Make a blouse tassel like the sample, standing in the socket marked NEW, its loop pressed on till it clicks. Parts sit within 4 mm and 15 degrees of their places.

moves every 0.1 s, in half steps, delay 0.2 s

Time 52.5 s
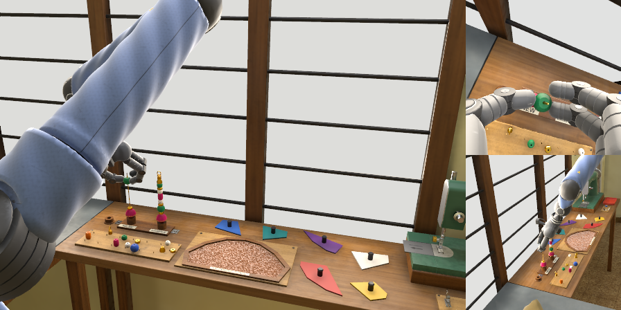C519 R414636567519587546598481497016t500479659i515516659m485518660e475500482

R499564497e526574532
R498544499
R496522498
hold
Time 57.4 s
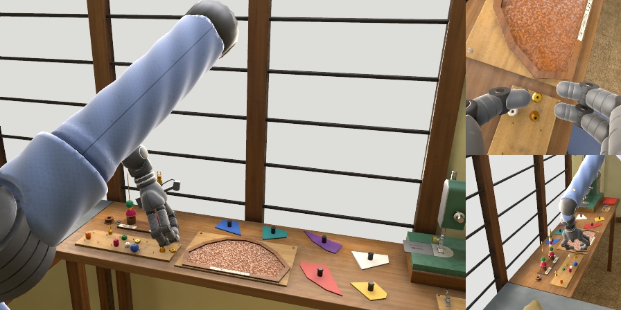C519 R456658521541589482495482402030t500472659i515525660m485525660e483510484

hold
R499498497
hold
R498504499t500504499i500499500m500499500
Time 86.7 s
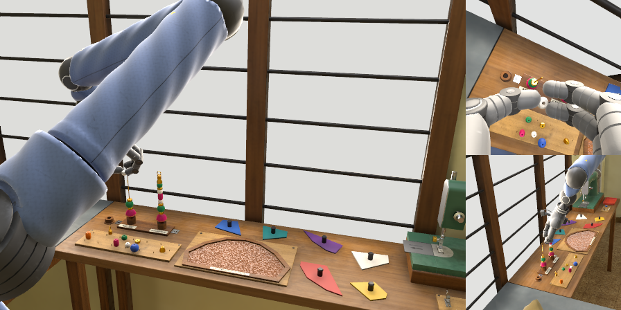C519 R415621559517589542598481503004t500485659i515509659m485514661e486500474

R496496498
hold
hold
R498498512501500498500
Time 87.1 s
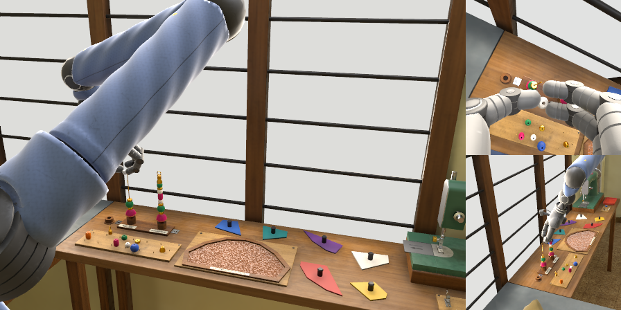C519 R415621560516589543598481503004t500485659i515509659m485514661e486501474

R496496528502500496500
R493496533502500496500
R493498528502500496500
R497500514
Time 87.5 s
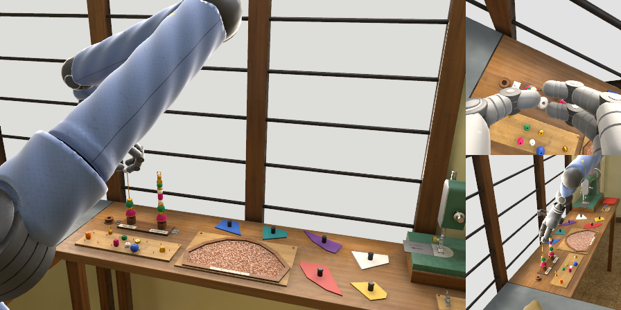C519 R414621565517588543598479503004t500485659i515509659m485514661e484501477

R498504504503500499500
R498508499
R498514499
R496518498
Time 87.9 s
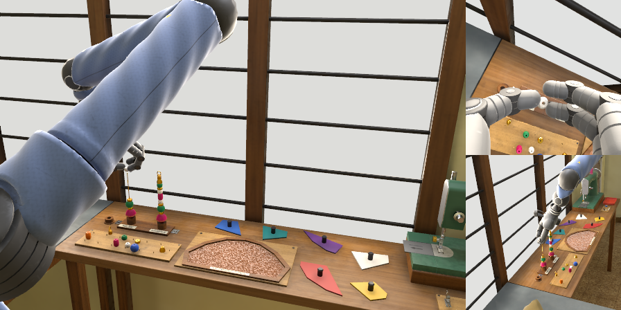C519 R414622568518588544598479502004t500485659i515509659m485514661e483502478

R496522498e499512511
R496536498e498520515
R496554498e501534523
R498570499e502546529
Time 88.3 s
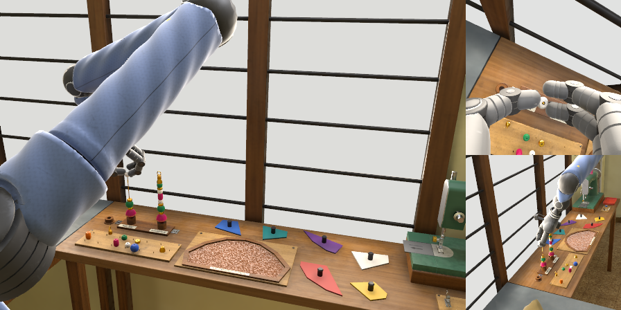C519 R414628568518588544598478503004t500485659i515509659m485514661e482505481

R500570500e502546529
R499556497
R497534496
R497514496
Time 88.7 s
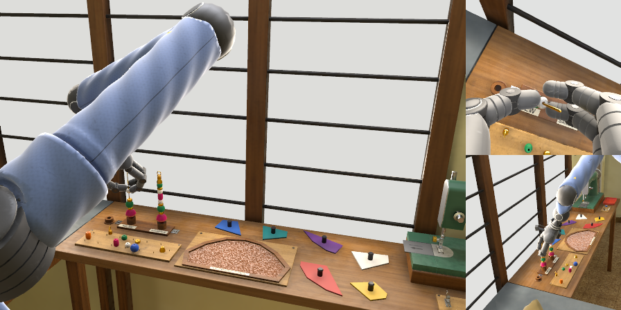C519 R414643568518588544598478502004t500485659i515509659m485514661e482513486

R496502498
hold
hold
Rt500501499
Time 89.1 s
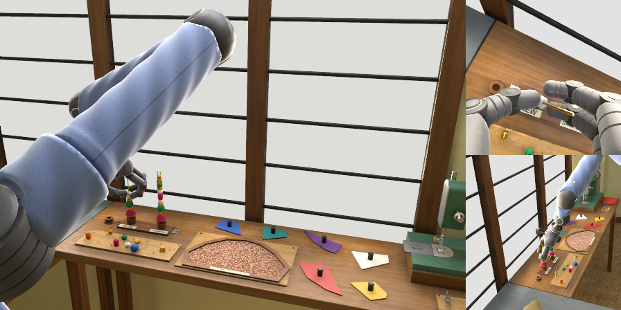C519 R414645568518588545598479503004t500485659i515509659m485514661e482514487

Rt500501500m500499500
Rt500499500i500501500m500501500
Rt500498500i500503500m500503500
Rt500496500i500504500m500504500
Rt500492500i500511501m500508500
Rt500494499i500510500m500505499
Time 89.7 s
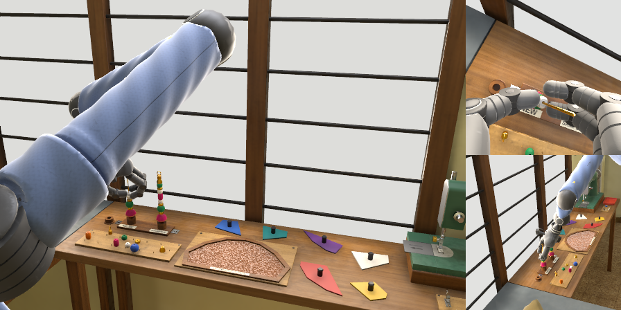C519 R414645568518588545598479503007t500483659i515510659m485516661e482514487

Ri500508500
Rm500501500
hold
R498496495
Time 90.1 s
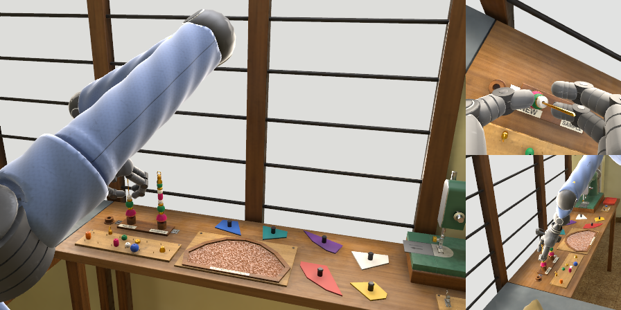C519 R414645568518588545598479503022t500477658i515521660m485521660e482514487

R499494477
R499492452
R500490422
R499488402500502500500e516478475
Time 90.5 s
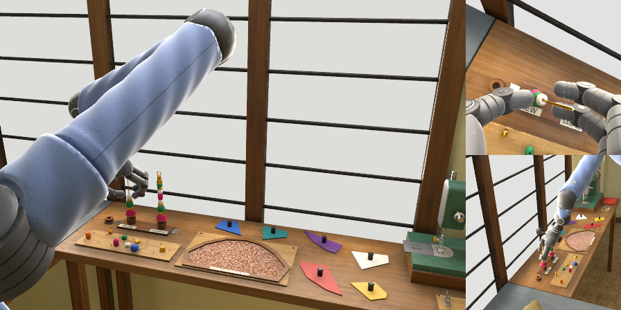C519 R414644564518588545598479503023t500476658i515521660m485522660e483513486

R498490392498506499500e505472478
R494494391498512499500e491474488
R489500400500520500500e469478506
R486508413500526500500e447482521
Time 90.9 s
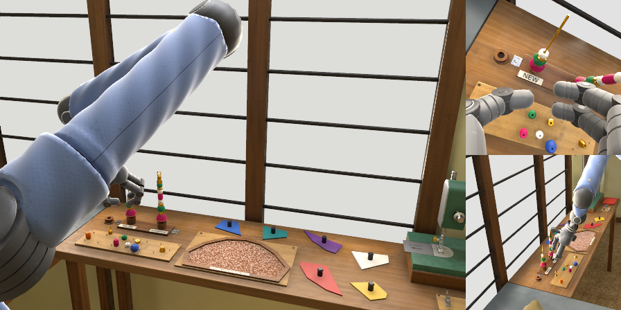C519 R414642543519587545598479500023t500476658i515522660m485522660e484507481

R485522439498534499500e423482535
R489534466498538499500e401476539
R491544495501540498500e409494546
R498548512501538498500e437526548
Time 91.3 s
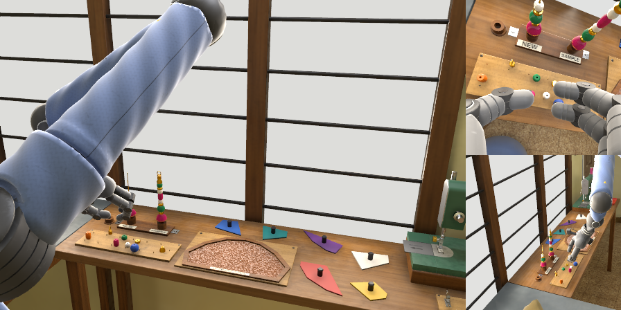C519 R412646527528587541596480479023t500476658i515522660m485522660e468502487

R503548520500532500500e463540542
R503538520500524500500
R501520510500514500500
hold
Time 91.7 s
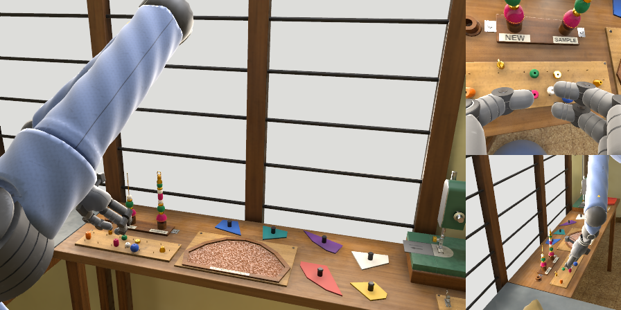C519 R413656530537587533587480455023t500476658i515522660m485522660e458508496

hold
R496496498
hold
hold
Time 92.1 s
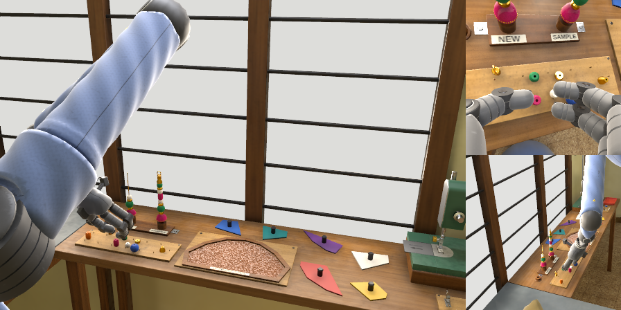C519 R413658531539587531585480452023t500476658i515522660m485522660e457508496

R496498500
hold
hold
hold
R499510502
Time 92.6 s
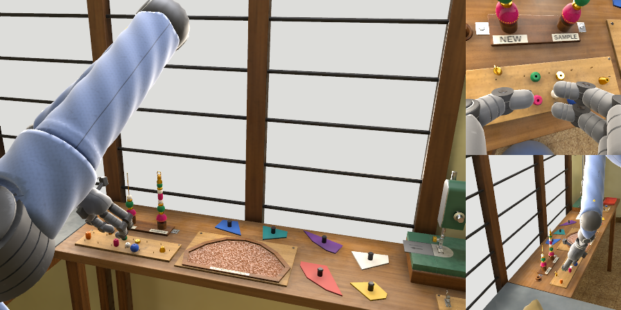C519 R413658531539587531585480452023t500476658i515522660m485522660e457508497

R498524504
R498532504
R496532503503500499500
R497524501
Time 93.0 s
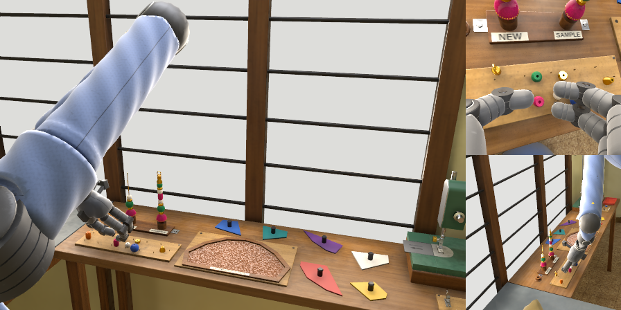C519 R413663532539587531585479452023t500476658i515522660m485522660e456512499

R497514496
R499504497
hold
R498498499
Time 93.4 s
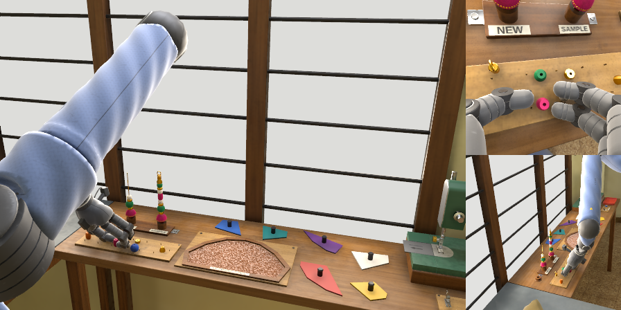C519 R413667532539586532585480452023t500476658i515522660m485522660e455516501

hold
Rt500505500i500496500m500496500
Rt500506500i500495500m500495500
Rm500495500
Rt500503500i500495500m500495500
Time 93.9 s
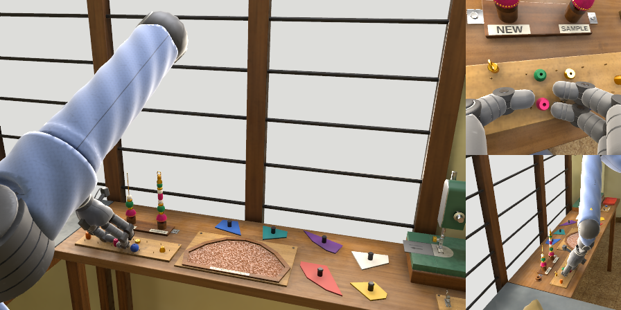C519 R413667532539586532585480452016t500480658i515519660m485519660e455516501

Rt500503500i500495500m500495500
Rt500503500i500495500m500495500
Rt500498500i500495500m500499500
Ri500495500m500500499
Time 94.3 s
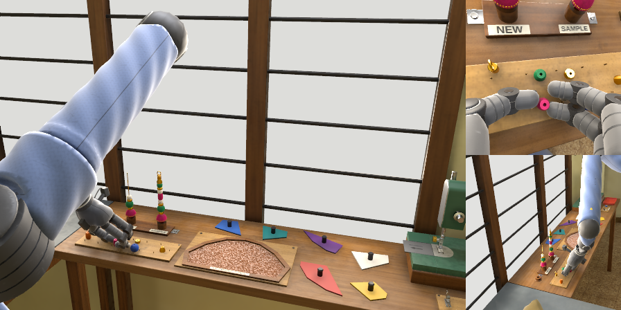C519 R413666532539586532585480452009t500483659i515514660m485515660e455516501

Ri500495500
Rt500502499i500500499m500498499
Rt500505498i500500499m500496499
hold
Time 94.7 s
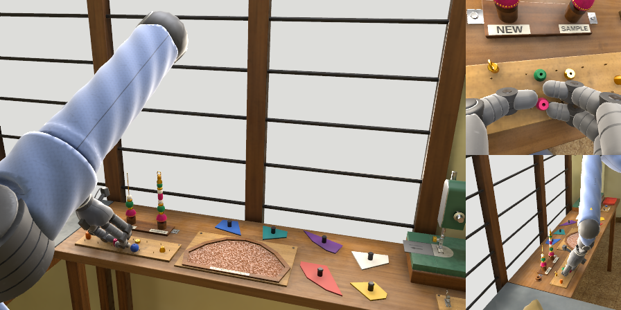C519 R413667532539586532585480452008t500481659i515508660m485515660e455516501

Rt500503499
Rt500502500i500501500
Rt500501500m500497499
hold
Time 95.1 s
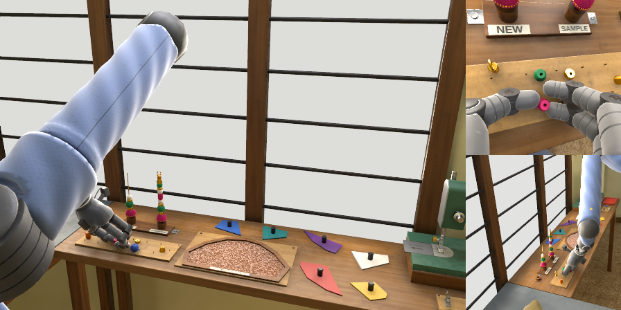C519 R413667532539586532585480452005t500484658i515509659m485514660e455516501

R496496498
R496480498500498500500
R497458501500494500500
R500434504500486500500e527452463
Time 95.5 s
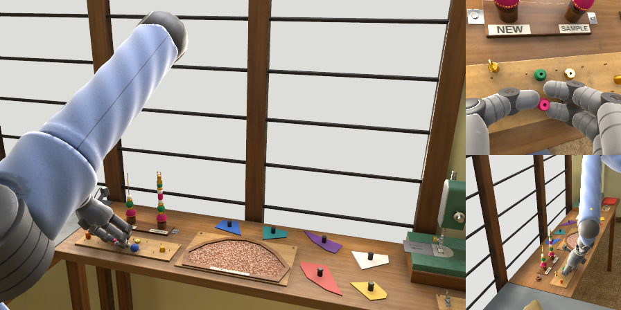C519 R413665532539586532585480452006t500484658i515510659m485514660e455515500

R499418511500480500500e537442450
R497410521500476500500e547442444
R501408530500474500500e553450440
R501408539500474500500e556456440
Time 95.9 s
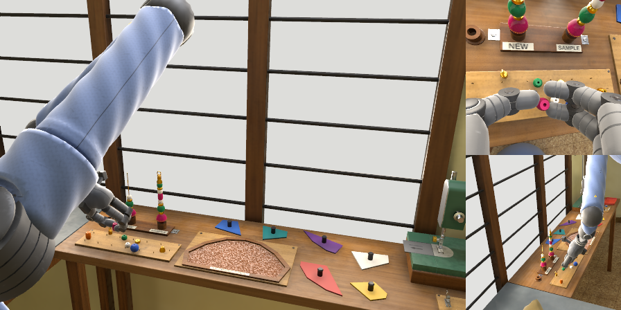C519 R413649535534586537591480464006t500484658i515510659m485514660e462502490

R501412544500476500500
R503416549500474500500t500502499i500499500m500496499
R501422556500474500500
R505434562501474498500t500503499m500496498e546492462
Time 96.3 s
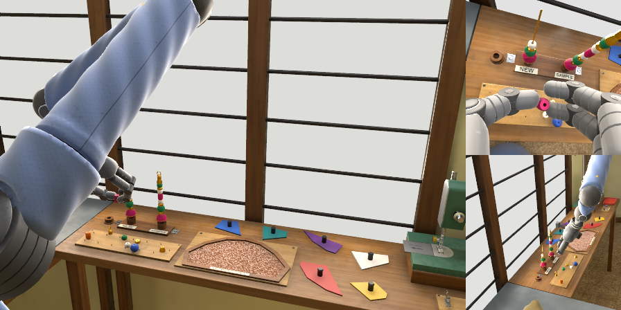C519 R413633543527587542596480480006t500484658i515510659m485514660e470495481

R504450564503474499500i500499500e539500471
R502470554502480501500m500496498
R501488539502488501500
R500496521502494501500
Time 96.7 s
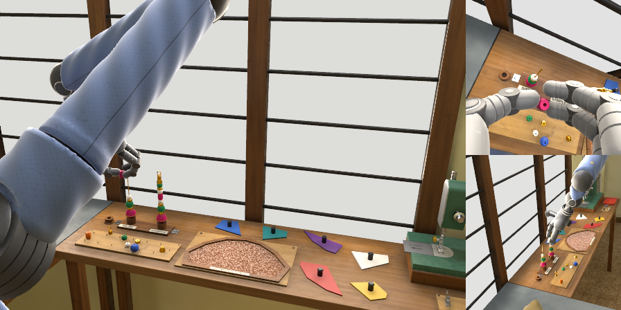C519 R414620558518587546598479500005t500484659i515508659m485514660e481492472

R497498505t500502499i500501500
hold
hold
hold
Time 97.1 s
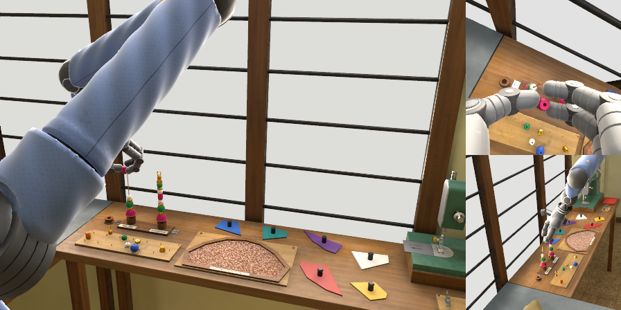C519 R415620560517587547598480502005t500484659i515509659m485514660e482494472

hold
hold
hold
R497498496
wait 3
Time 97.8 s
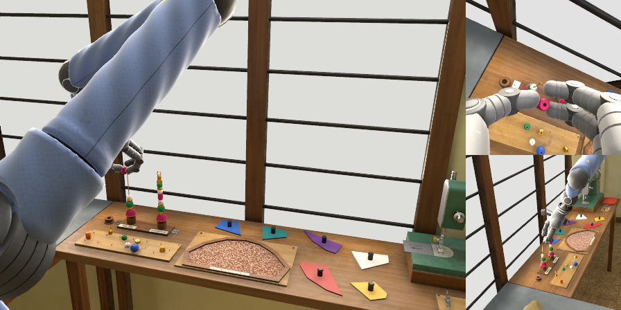C519 R415620560517586547598480502005t500484659i515509659m485514660e482494472

R497498514497500496500
R497498530497500494500
R494500536497500494500
R497500530497500494500
R498500515
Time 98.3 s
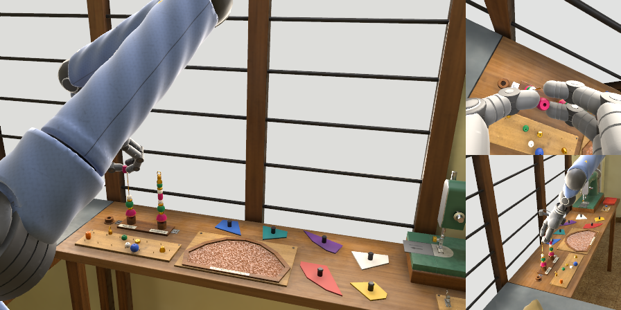C519 R415620565519587546597477503005t500484659i515509659m485514660e478494475

R498502504
R498508499
R498514499
R498518499
